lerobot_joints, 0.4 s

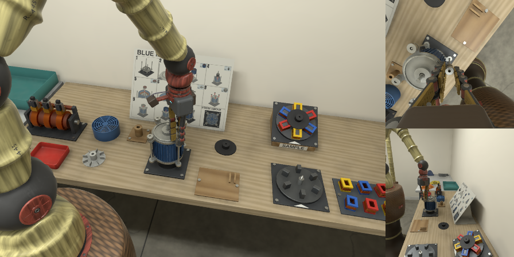R joints 5 2 37 105 0 36 29, 495 -37 981, 0 0 -100, -55 -84 0, 18. Torso joints 264. Base. Camera -72 -399 1614, 66 36 -66, 51 -86 4
{"j1.pos": 4.6, "j2.pos": 2.1, "j3.pos": 36.6, "j4.pos": 104.6, "j5.pos": 0.0, "j6.pos": 36.3, "j7.pos": 28.6, "grip.pos": 14, "t1.pos": 263.7, "forward.pos": 0.0, "left.pos": 0.0, "turn_left.pos": 0.0}

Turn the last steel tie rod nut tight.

{"j1.pos": 4.7, "j2.pos": 2.0, "j3.pos": 36.6, "j4.pos": 104.7, "j5.pos": 0.2, "j6.pos": 36.1, "j7.pos": 81.7, "grip.pos": 11, "t1.pos": 263.8, "forward.pos": 0.1, "left.pos": -0.1, "turn_left.pos": 0.0}
